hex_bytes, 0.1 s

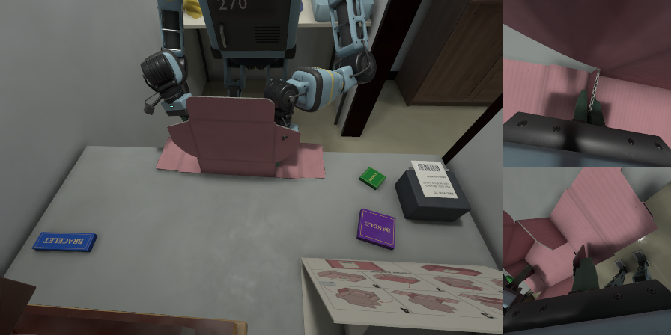R -211 557 572, 32 91 -27, -77 42 48, 0. L 50 592 462, -5 93 -35, -99 -1 11, 3. Base. Camera 1390, -3 80 60, 100 4 0

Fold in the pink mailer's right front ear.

7DF76B8267B87C88BBFEF800800800800800800FFF800800800
